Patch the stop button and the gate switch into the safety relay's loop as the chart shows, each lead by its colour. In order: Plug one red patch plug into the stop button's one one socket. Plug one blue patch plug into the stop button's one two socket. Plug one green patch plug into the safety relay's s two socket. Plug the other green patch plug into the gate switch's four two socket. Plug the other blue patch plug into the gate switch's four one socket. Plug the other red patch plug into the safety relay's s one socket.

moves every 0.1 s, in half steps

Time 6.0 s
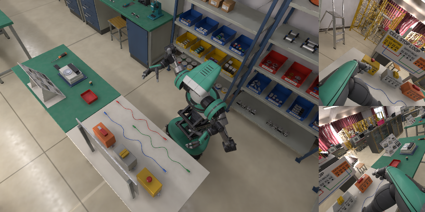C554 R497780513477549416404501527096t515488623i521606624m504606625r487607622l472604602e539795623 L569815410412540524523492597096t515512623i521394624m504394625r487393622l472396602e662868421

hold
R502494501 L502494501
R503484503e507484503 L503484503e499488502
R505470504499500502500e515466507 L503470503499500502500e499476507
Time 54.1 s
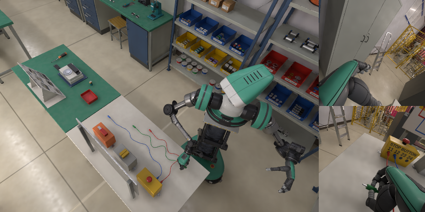C554 R566882380515596475422496438000t518535606i520556608m507544563r490541557l478541551e539834483 L671768327413540472466492594096t515512623i521394624m504394625r487393622l472396602e740820394

R417476545472548484500t502512494i502487492r500502499l500501499
R413476544474550484500t502514493i501486491
R408478546478552484500t502516491i501484489
R403480547483552481500t503518490i504483489e480448544
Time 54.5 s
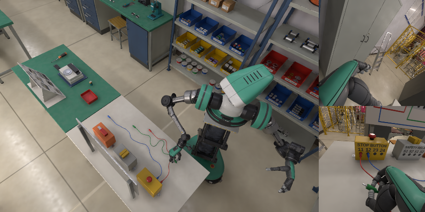C554 R547876388513587452405498470001t518535606i519556607m507545563r490542556l478542551e535824497 L671768327413540472466492594096t515512623i521394624m504394625r487393622l472396602e740820394

R400484550491552478500e478444533
R396488550498554476500e476442526
R393492552503552473500
R391496551508550471500
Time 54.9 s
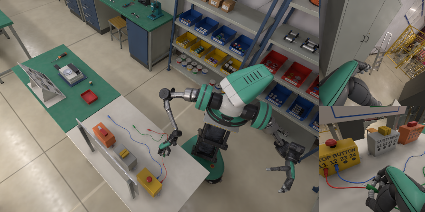C554 R525873398508583445401515508000t518535606i519556607m507545563r490543556l478542551e529811503 L671768327413540472466492594096t515512623i521394624m504394625r487393622l472396602e740820394

R389504550512546466500
R392508549513542462500
R394510548515538458500
R397514547513536456500e490490486
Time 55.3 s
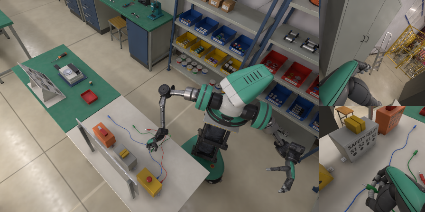C554 R502874408514585449416538539000t518535606i519556608m507545563r490543556l478542551e527805505 L671768327413540472466492594096t515512623i521394624m504394625r487393622l472396602e740820394

R396518542511534455500
R399522535509530456500
R413524506505520468500e500554439
R429526477504510482500e507570420
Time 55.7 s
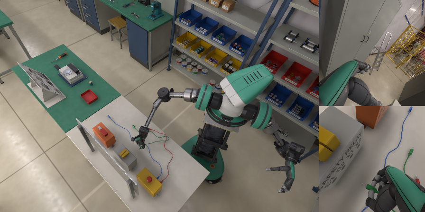C554 R481878414528581449441556558000t518535606i519556608m507545563r490543556l478542551e526810496 L671768327413540472466492594096t515512623i521394624m504394625r487393622l472396602e740820394

R448524461503504492500e504552415
R459514458
R474504470
R489500488
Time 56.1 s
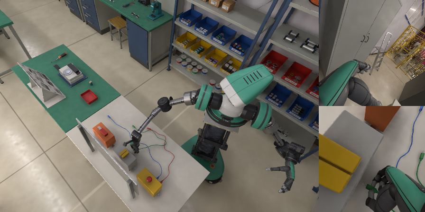C554 R472881407531581450445559559000t518535606i519556608m507545563r490543556l478542551e527817481 L671768326413540472466492594096t515512623i521394624m504394625r487393622l472396602e740820394

hold
hold
hold
R498500499499500502500
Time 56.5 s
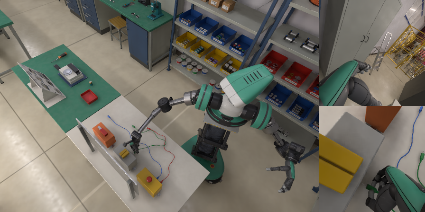C554 R472882407530581450444558560000t518535606i519556608m507545563r490543556l478542551e527817480 L671768327413540472466492594096t515512623i521394624m504394625r487393622l472396602e740820394

R495500496499498504500
R492498497498498506500
R492498497496498505500
R492498497497498503500
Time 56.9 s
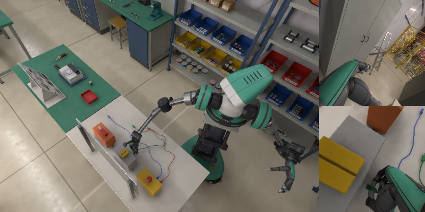C554 R471881406528581449442557558000t518535606i519556608m507545563r490543556l478542551e527817481 L671768327413540472466492594096t515512623i521394624m504394625r487393622l472396602e740820394

R493500495499498502500
R494500492
R494498492t502517491i504483488
R494498494
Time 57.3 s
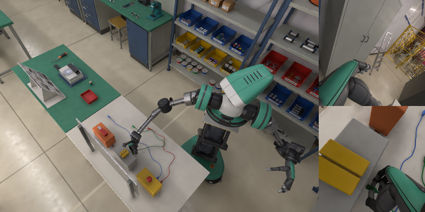C554 R469881405528581449441557557000t518535606i519556608m507545563r490543556l478542551e527817479 L671768327413540472466492594096t515512623i521394624m504394625r487393622l472396602e740820394

R494498494
R494498494
hold
R499498497
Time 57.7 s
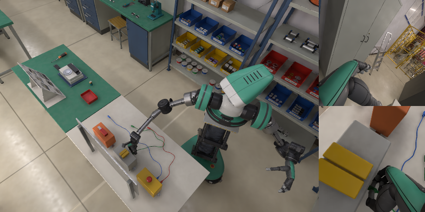C554 R468881404528581449441557557000t518535606i519556608m507545563r490543556l478542551e527818477 L671768327413540472466492594096t515512623i521394624m504394625r487393622l472396602e740820394

hold
hold
R496498494
R493498489
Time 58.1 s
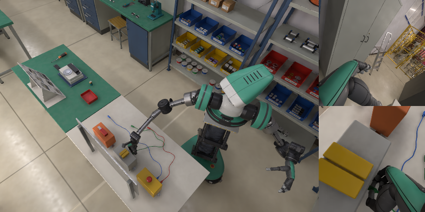C554 R468882404528581449441557558000t517535606i519556608m507545563r490543556l478542551e527818476 L671768327413540472466492594096t515512623i521394624m504394625r487393622l472396602e740820394

R492498487
R490496486
R489496483
R489496482
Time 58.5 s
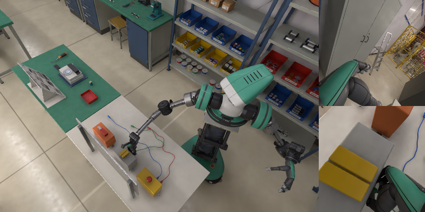C554 R467881403528581449441557558000t517535606i519556608m507545563r490543556l478542551e527818473 L671768327413540472466492594096t515512623i521394624m504394625r487393622l472396602e740820394

hold
hold
hold
R498498493
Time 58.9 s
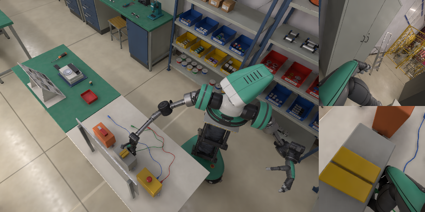C554 R466882402528581449442557558000t516535606i519556608m507545563r490543556l478542551e527818472 L671768327413540472466492594096t515512623i521394624m504394625r487393622l472396602e740820394

R501498498
R502498501
R503498503
R503498503
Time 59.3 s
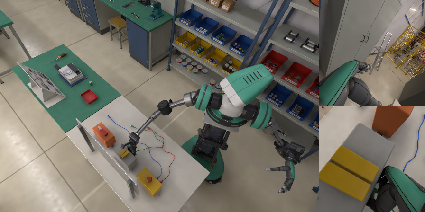C554 R467882402528581449441557558000t518535606i519556608m507545563r490543556l478542551e527818474 L671768327413540472466492594096t515512623i521394624m504394625r487393622l472396602e740820394

hold
hold
R504498501
R503498503
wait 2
Rt501509496i502490494
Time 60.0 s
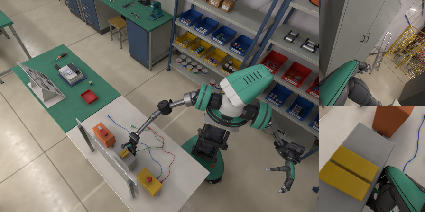C554 R467881403528581449441557557000t518535606i519556608m507545563r490543556l478542551e527818474 L671768327413540472466492594096t515512623i521394624m504394625r487393622l472396602e740820394

Rt499500500i500499500
R502500501t500499500i500501500
R503496503t500499500i500502500
R505482515t500498500
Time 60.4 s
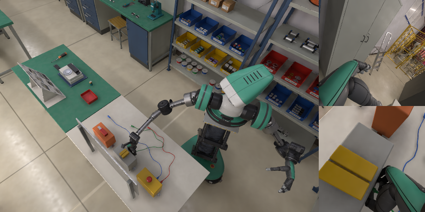C554 R467881403528581449441557557003t518533607i518559608m507545563r490543556l478542551e527818475 L671768327413540472466492594096t515512623i521394624m504394625r487393622l472396602e740820394

R509464529t500497501i500502499
R523446544t499492501i498510499m500499504r500500503l500498503
R542438549497496501500t499493500i499510500m500498507r500499504l500499503
R567436521497486503500t499496499i499507500m500499509r500498507l501498506
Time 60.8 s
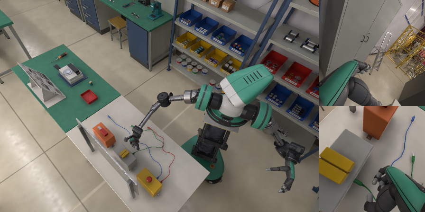C554 R474869411528581449439556556014t518526607i517567608m507543568r490542559l478541553e525812489 L671768327413540472466492594096t515512623i521394624m504394625r487393622l472396602e740820394

R586440485494476504500r500499504l501499503
R592446460494470506500m500501504r500500504l501498504
R593450452494470506500m500500503r500500502l501499503
R593450452494470506500r500500502e496482505
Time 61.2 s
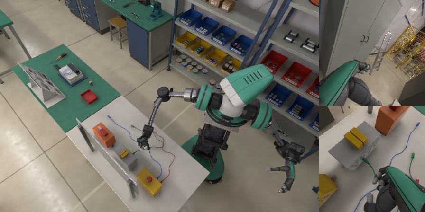C554 R494858403534581452426554539015t517526606i517568608m507543574r490541564l479539558e525805497 L671768327413540472466492594096t515512623i521394624m504394625r487393622l472396602e740820394

R593450452494470506500r500500502l500500502e494482498
R595452453493468508500r500500502e494488492
R596454451493468508500e495500483
R596456449493468508500r500499501e496512475
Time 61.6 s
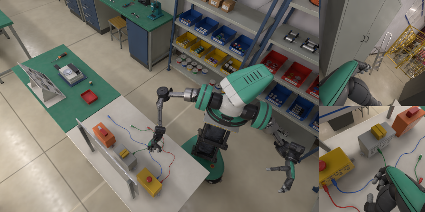C554 R515848393539581457416551519015t517526606i517568608m507543574r490541566l479539559e523802495 L671768327413540472466492594096t515512623i521394624m504394625r487393622l472396602e740820394

R597456447493468508500
R599460448494468506500
R598460450493470508500
R593464452491470507500
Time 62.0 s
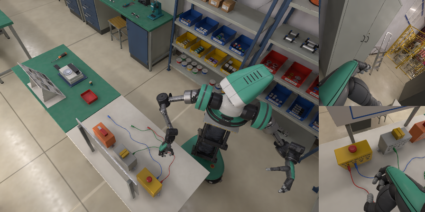C554 R533841384543582461411546500015t517526606i517568608m507543574r490540566l479539559e524809485 L671768327413540472466492594096t515512623i521394624m504394625r487393622l472396602e740820394

R585468456494472506500
R567476466496478505500
R547482476497486503500
R523492489497492501500
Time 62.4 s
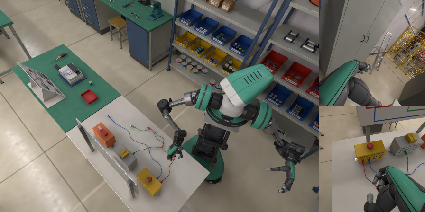C554 R548836377545582466411542484015t517526606i517568608m507543574r490540566l479539559e526815475 L671768327413540472466492594096t515512623i521394624m504394625r487393622l472396602e740820394

hold
R500500500
hold
hold
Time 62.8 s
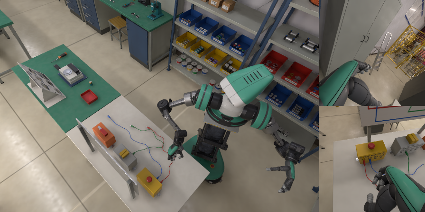C554 R549836377546582466411542483015t517526606i517568608m507543574r490540566l479539559e526815474 L671768327413540472466492594096t515512623i521394624m504394625r487393622l472396602e740820394

B499496497
B498490492
B497483486
B496476481
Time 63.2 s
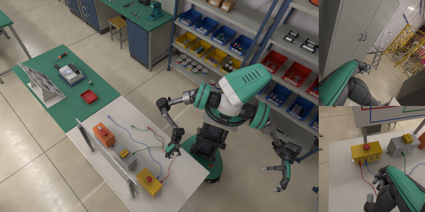C554 R542836382544582465410542485015t517526606i517568608m507543574r490540566l479539559e523815479 L663768328412540475469492595096t515512623i521394624m504394625r487393622l472396602e735820394

B494468475
B492462471
B491458467
B490454463
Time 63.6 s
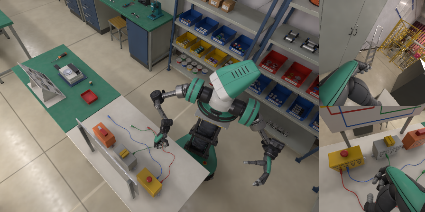C554 R521836401541582461410542494015t517526606i517568608m507543574r490540566l479539559e512815497 L636768337410540483478492597096t515512623i521394624m504394625r487393622l472396602e716820395

B489450460
B489447458
B488446457
B488445456
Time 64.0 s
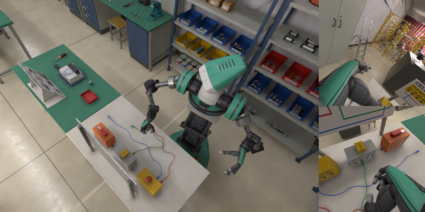C554 R495836430536582456410542505015t517526606i517568608m507543574r490540566l479539559e498815526 L601768352409540494490492599096t515512623i521394624m504394625r487393622l472396602e688820400

B488446457
B489448458
B489451460
B490454463
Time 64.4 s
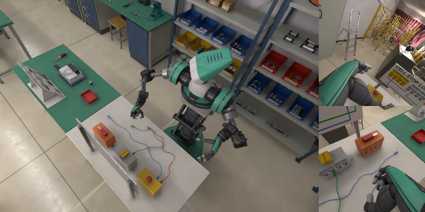C554 R473836462530582452411542516015t517526606i517568608m507543574r490540566l479539559e488815557 L569768371409540505502492600096t515512623i521394624m504394625r487393622l472396602e661820408

B492458467
B493464472
B494470477
B495477481
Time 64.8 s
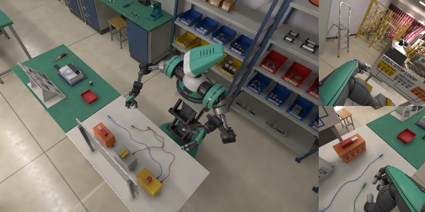C554 R461836484527582449412542523015t517526606i517568608m507543574r490540566l479539559e483815579 L550768386409540512510492599096t515512623i521394624m504394625r487393622l472396602e643820416

B497484487
B498491493
B500494496
B503490492
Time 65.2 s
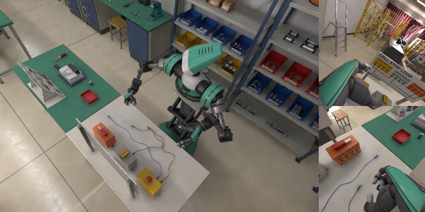C554 R458836489525582449413542525015t517526606i517568608m507543574r490540566l479539559e482815586 L545768389409540514512492599096t515512623i521394624m504394625r487393622l472396602e637820418

B506481485
B508470477
B510460469
B512451462
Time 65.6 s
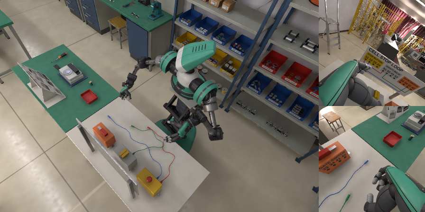C554 R444836507521582447415542532015t517526606i517568608m507543574r490540566l479539559e476816599 L523768400411540521520492598096t515512623i521394624m504394625r487393622l472396602e620820422

B513444456
B514439452
B515435450
B516433449
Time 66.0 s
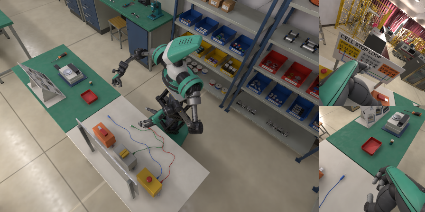C554 R424836538514582445420542542015t517526606i517568608m507543574r490540566l479539559e466815628 L489768423414540532532492594096t515512623i521394624m504394625r487393622l472396602e584820433

B515434448
B515436450
B514440454
B513446458
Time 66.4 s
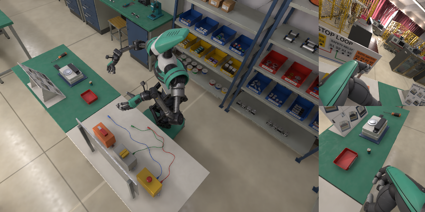C554 R405836578507582443427543553015t517526606i517568608m507543574r490540566l479539559e460815661 L452768455420540544545492589096t515512623i521394624m504394625r487393622l472396602e549820450

B511454464
B509463471
B507473479
B505484487
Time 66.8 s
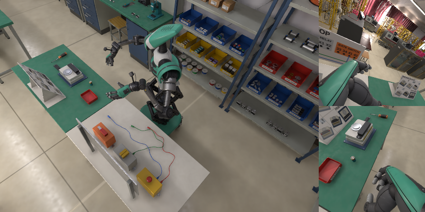C554 R396836605501582443432543559015t517526606i517568608m507543574r490540566l479539559e460815681 L431768478424540551553492584096t515512623i521394624m504394625r487393622l472396602e529820463

hold
hold
hold
hold
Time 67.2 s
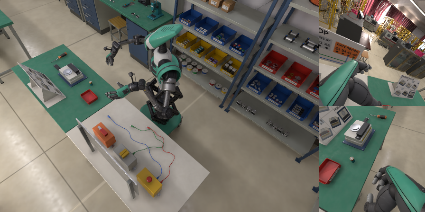C554 R396836605501582443432542560015t517526606i517568608m507543574r490540566l479539559e459815683 L431768477424540552554492584096t515512623i521394624m504394625r487393622l472396602e526820465

hold
hold
hold
hold
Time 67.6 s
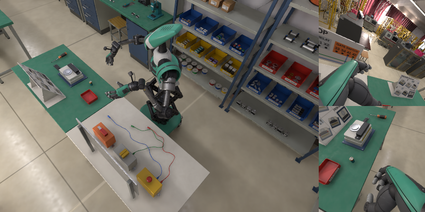C554 R396836606501582443432542560015t517526606i517568608m507543574r490540566l479539559e459815683 L431768478425540552554492584096t515512623i521394624m504394625r487393622l472396602e526820465

hold
hold
hold
E508500
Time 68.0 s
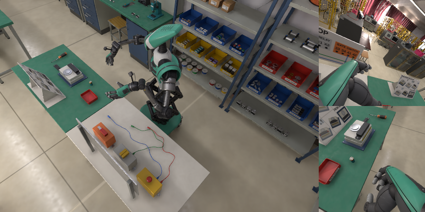C554 R396836605501582443432542560015t517526606i517568608m507543574r490540566l479539559e459815683 L431768478425540552554492584096t515512623i521394624m504394625r487393622l472396602e527820465

E527500
E554500
E585500
E613501
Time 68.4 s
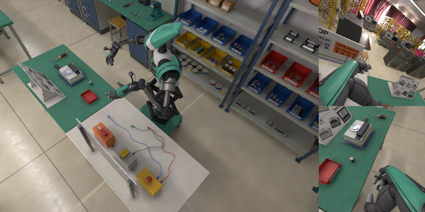C554 R396836605501582443432542560015t517526606i517568608m507543574r490540566l479539559e459815683 L431768478425540552554492584096t515512623i521394624m504394625r487393622l472396602e527820465

E637501
E655501
E666501
E669501
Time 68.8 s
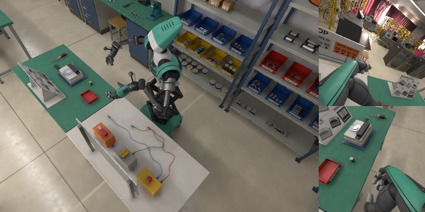C554 R396836605501582443432542560015t517526606i517568608m507543574r490540566l479539559e459815683 L431768478425540552554492584096t515512623i521394624m504394625r487393622l472396602e527820465

E665501
E653501
E635501
E611501
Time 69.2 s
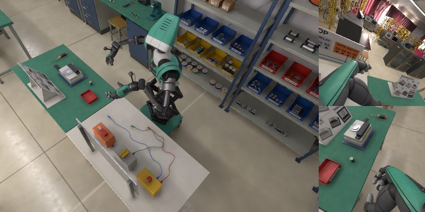C554 R396836605501582443432542560015t517526606i517568608m507543574r490540566l479539559e459815683 L431768478425540552554492584096t515512623i521394624m504394625r487393622l472396602e527820465

E581500
E549500
hold
hold
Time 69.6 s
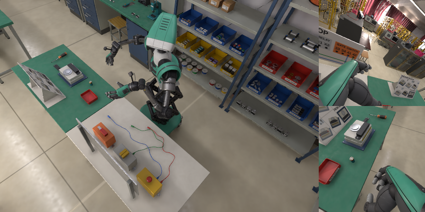C554 R396836605501582443432542560015t517526606i517568608m507543574r490540566l479539559e459815683 L431768478425540552554492584096t515512623i521394624m504394625r487393622l472396602e527820465

hold
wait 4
Li499500500m500505500r500501500
Li497500500m500529496r500518501l500505503
Li495500500m501554477r501547490l503533506
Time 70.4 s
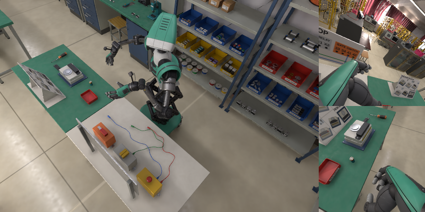C554 R396836605501582443432542560015t517526606i517568608m507543574r490540566l479539559e459815683 L431768478425540552554492584096t515512623i521394624m504397625r487394622l472396602e527820465

Li495500500m502554460r502563461l507560489
Lm502533455r502546449l507559461
Lm501512470r502520456l502532454
Lm500501488r501503479l501507468
